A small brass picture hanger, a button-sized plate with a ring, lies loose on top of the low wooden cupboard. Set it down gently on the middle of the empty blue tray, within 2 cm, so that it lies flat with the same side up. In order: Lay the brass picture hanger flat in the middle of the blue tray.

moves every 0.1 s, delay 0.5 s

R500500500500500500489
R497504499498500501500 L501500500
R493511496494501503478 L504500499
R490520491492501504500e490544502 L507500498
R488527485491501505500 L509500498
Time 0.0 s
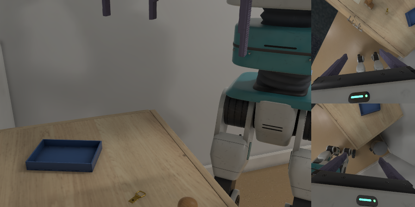C522 R483535481500600500410500544128e471486553 L558542404500600500410500544128e632481397

R487530481490502505484e490578481 L511500498
R490533473489503506500e498555488 L513500497
R494535465488503507489e502526499 L515500497
R498526466489502507500e501505501 L514500497
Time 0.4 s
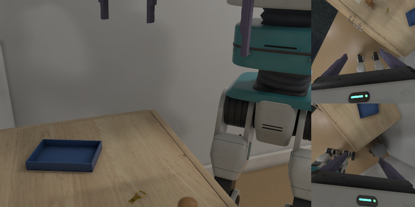C522 R480540479497600492411500545111e469497554 L559542403500600500410500544128e634482397

R501516474492501505500e499488503 L509500498
R502510480494501504500e498472505 L506500499
R503509483494501503500e499484498 L506500499
R503507482495501502500e497509490 L506500498
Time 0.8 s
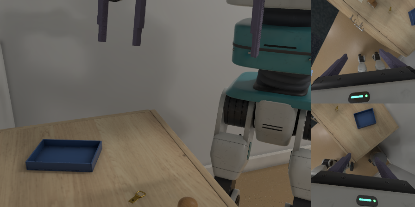C522 R476554468487596476412500548084e467521549 L565542402500600500410500544128e640482396

R504509479494501502489e497528484 L506501499
R506513467491502505500e499545470 L507500498
R512517455489502507478e503557457 L509499498
R515517449490502507500 L507500498
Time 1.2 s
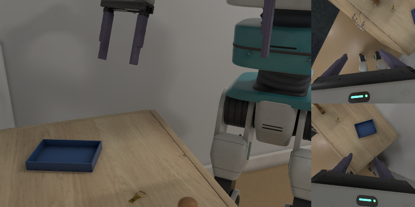C522 R477560458480593467413499550084e466514550 L569542401500600500410500544128e643482396

R517516450493503505489 L504501499
R518516451496503502500 L502500500
R519516451498503501489e512516447
R519517452499503500500e509502450
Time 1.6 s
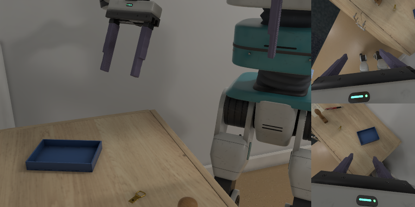C522 R480565444474586457415500552062e466533536 L572542401500600500410500544128e646482395

R518519453500503500496e509497454
R516521453500503500500e510494457
R514523453e515498461
R509528455499502499500
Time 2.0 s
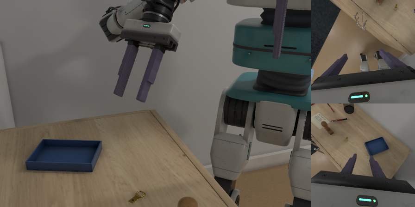C522 R488573422468582453417500556040e471547511 L573542400500600500410500544128e648482395

R504531458499503499500
R498530467
R493526477500502500500e509502489
R491519486e502497494
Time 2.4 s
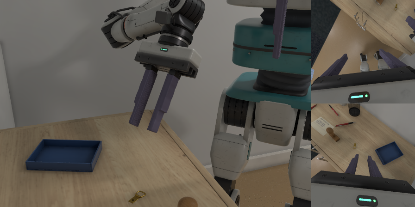C522 R495581401465582454419499559036e477546491 L573542400500600500410500544128e647482395

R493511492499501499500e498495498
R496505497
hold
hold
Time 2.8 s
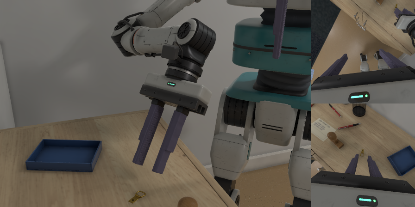C522 R495594386464582455421499562036e484548482 L573542400500600500410500544128e647482395

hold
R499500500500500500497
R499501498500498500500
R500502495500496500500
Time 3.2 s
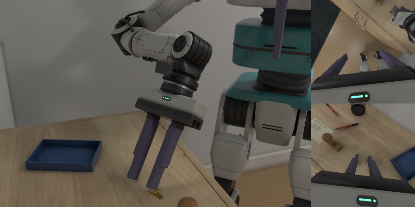C522 R494596384464582455422500563036e484547481 L573542400500600500410500544128e647482395

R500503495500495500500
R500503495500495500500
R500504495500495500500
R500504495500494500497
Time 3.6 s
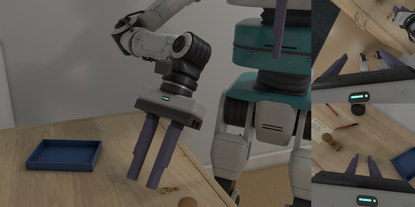C522 R493597384465582455421500562033e484547481 L573542400500600500410500544128e647482395

R499503495500495500500
R499503495500495500500
R500503495500496500500
R499503496500498500500
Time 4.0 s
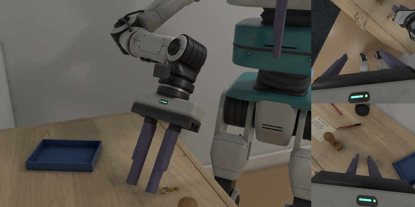C522 R494598381468582452417500555033e483547482 L573542400500600500410500544128e647482395

R499503496500498500500
R498503496
R497503496
R497505495
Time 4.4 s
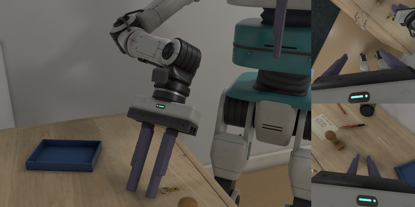C522 R493600379472582450413500549030e483546482 L573542400500600500410500544128e647482395

R500501500
hold
hold
hold
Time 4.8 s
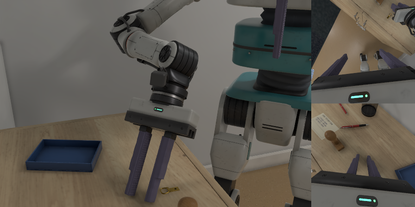C522 R493600378473582450412500548030e483546481 L573542401500600500410500544128e647482395

hold
hold
R500502501500500500494
R500503501500500500479
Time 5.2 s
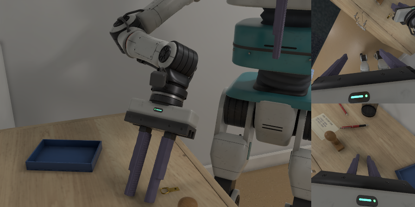C522 R493600378472582449412500548030e483546481 L573543400500600500410500544128e647482395

hold
hold
hold
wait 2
R499498500
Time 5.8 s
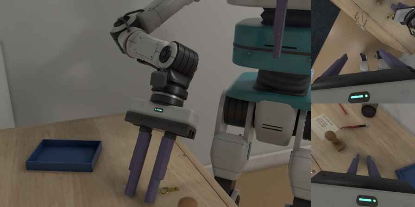C522 R493600378472581449412500548017e483546482 L573542400500600500410500544128e647482395

R498493502
R494482506
R488474512
R479473522
R470476532
R465480536
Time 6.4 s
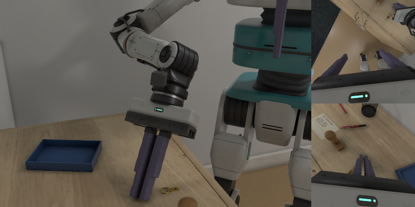C522 R493600378472582450412500548008e482546482 L573543400500600500410500544128e647482395

R463487538
R462493539
R462497539
R462502538
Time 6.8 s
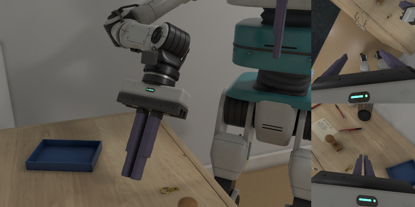C522 R486589386472582449412500548008e474540491 L573543400500600500410500544128e647482395

R463508537
R468512529
R476515519
R486515510
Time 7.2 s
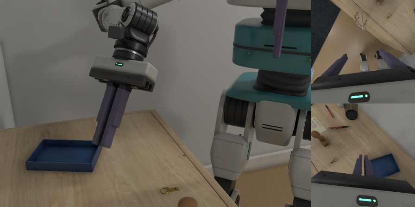C522 R469584403472582449412500548008e465534511 L573542400500600500410500544128e648482395

R494512504
R498507501
hold
hold
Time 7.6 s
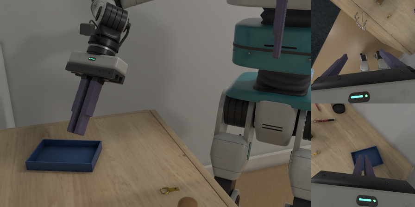C522 R455588417473582449412500548008e463529526 L573542400500600500410500544128e648482395

hold
hold
hold
R501499499
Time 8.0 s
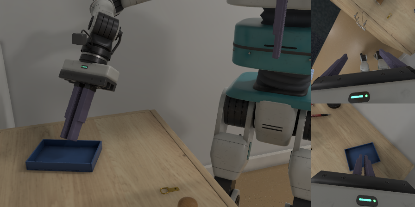C522 R452592418472582449412500548008e464530527 L573542400500600500410500544128e647482395

hold
R500500499
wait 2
R506498498500502500504 L505500499
R515495495500504500508 L511500498
R529490491500508500500 L521500495
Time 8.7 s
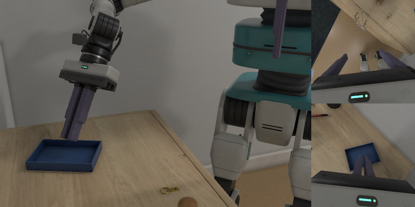C522 R452592418472582449412500548008e464530527 L573542400500600500410500544128e647482395

R540487488500511500504 L529500493
R545486485500512500500 L533500493
R545486485500513500504 L534500493
R545488485501513500500e517518450 L533500493
R546489485501512500504e521515448 L532500493
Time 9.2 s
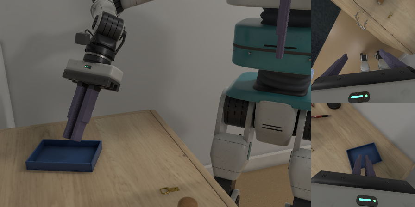C522 R457590417470582451414500552016e464532522 L576543400500600500410500544128e652483395

R546490485500512500500e521501446 L528500494
R546491485500513500503e521487445 L522500496
R546492484500513500500e524480445 L514500497
R546495483500512500504e529477447 L509500498
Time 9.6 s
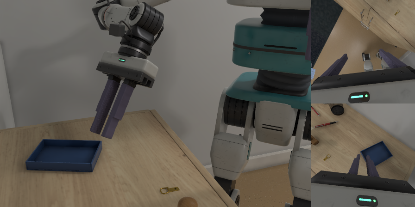C522 R476584410462582457426500567024e469539503 L590543397499600500410500544128e667486397

R545500482500512499500e534478451
R544505481500512499500e537477456
R535517480500512499500e538481463
R523528479500512499500e536489472
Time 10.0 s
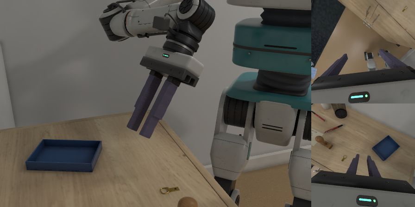C522 R497580403454582465440500580031e479536479 L601542394500600500410500544128e676488400

R506530484500510499500e524499485
R492526490500507499500
R488519495499504499500
R491511497499502499500
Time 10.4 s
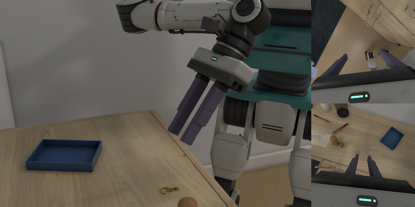C522 R516581395448582475456500590035e495526459 L603542394500600500410500544128e677488400

R496504499500501500500
R499501500
hold
hold
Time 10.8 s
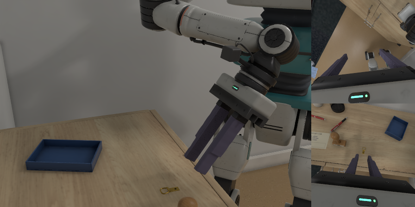C522 R517593389445582483469499595035e503528455 L603542394500600500410500544128e677488400

hold
R499501500
R498502500500501500500
R496503499
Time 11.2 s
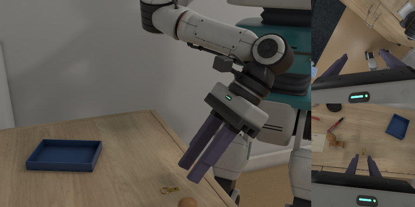C522 R515594389445582483470500596035e503528455 L603542394500600500410500544128e677488400

R496503499500501500497
R496503499
R495503499500501500495
R495503499
R495504499500501500500
R495504499
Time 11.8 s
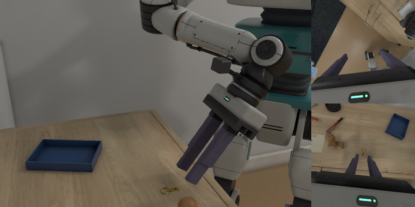C522 R514595388445582484471500596035e502528455 L603542394500600500410500544128e677488400

R496503499500501500500
R496503499
R496503498
R495503498
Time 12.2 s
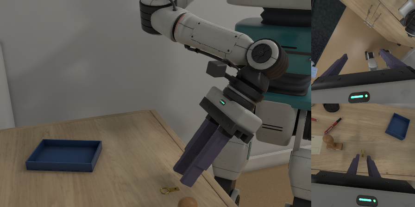C522 R512597388445582485473500596030e502529456 L603542394500600500410500544128e677488400

R495503499
R496503499
R496503498
R496503498
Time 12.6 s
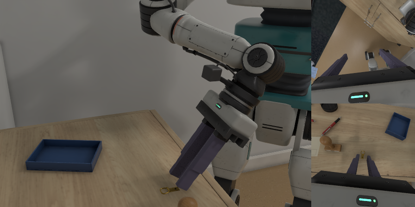C522 R510598388444582485474500597030e502529456 L603542394500600500410500544128e677488400

R496504499
R495504499
R494504498
R500500500
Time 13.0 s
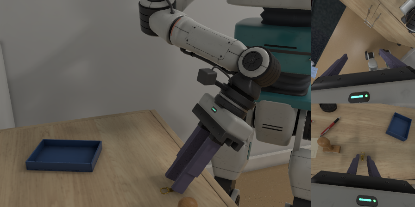C522 R508599387444582485474499597030e502530456 L603542394500600500410500544128e677488400

hold
hold
hold
hold
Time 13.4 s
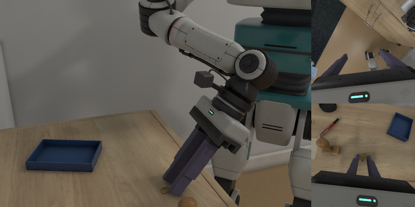C522 R507600386445582485474500596030e502530456 L603542394500600500410500544128e677488400

hold
R500501500500500500494
R500502500500500500478
hold
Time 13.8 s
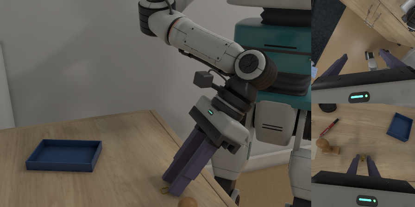C522 R507600387444582485474500597030e502530456 L603542394500600500410500544128e677488400

hold
hold
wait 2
R499498501
R497492502
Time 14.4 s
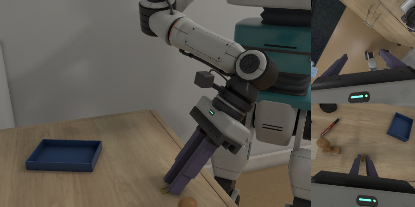C522 R508600386444582485474500597010e502530456 L603542394500600500410500544128e677488400

R491482503
R483475506
R471474512
R459475516
R452480519
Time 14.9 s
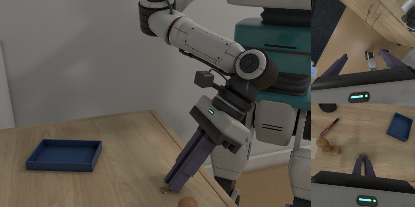C522 R507599387444582485474500597010e501529456 L603543394500600500410500544128e677488400

R451485520
R450490521500500500500
R449494521
R448498521
